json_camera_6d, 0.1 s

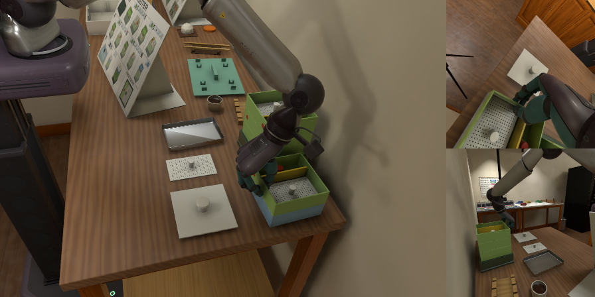R 84 88 747, 19 68 71, -94 32 -5, 1, tips 15 36 124, 24 52 126, 7 53 125, -11 43 56, -22 42 51. Base. Camera 625, 6 -74 -67
{"arm": {"position": [0.084, 0.088, 0.747], "rotation": [0.264, 0.660, -0.703, -0.945, 0.323, -0.051], "gripper": 0.001, "thumb": [0.015, 0.036, 0.124], "index": [0.024, 0.052, 0.126], "middle": [0.007, 0.053, 0.125], "ring": [-0.011, 0.043, 0.056], "little": [-0.022, 0.042, 0.051]}, "base": [0.000, 0.000, 0.000]}

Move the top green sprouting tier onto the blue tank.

{"arm": {"position": [0.084, 0.086, 0.745], "rotation": [0.264, 0.660, -0.703, -0.945, 0.325, -0.049], "gripper": 0.013, "thumb": [0.015, 0.028, 0.124], "index": [0.025, 0.063, 0.126], "middle": [0.007, 0.062, 0.125], "ring": [-0.011, 0.042, 0.058], "little": [-0.021, 0.041, 0.053]}, "base": [0.000, 0.000, 0.000]}
